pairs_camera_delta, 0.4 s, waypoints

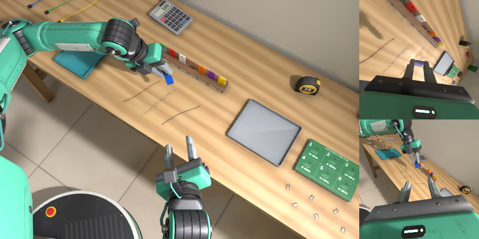R -1 63 756, -8 -70 71, 87 -39 -29, 45. L -46 -145 974, 53 31 79, 84 -11 -53, 24. Camera 975, 0 -39 -92

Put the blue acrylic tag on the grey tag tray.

R: position x=-30 y=-43 z=+51 rotation rx=-5.2 ry=+5.6 rz=-5.5 | L: position x=-25 y=+19 z=-19 rotation rx=-15.9 ry=+2.7 rz=-6.2 grip=-24
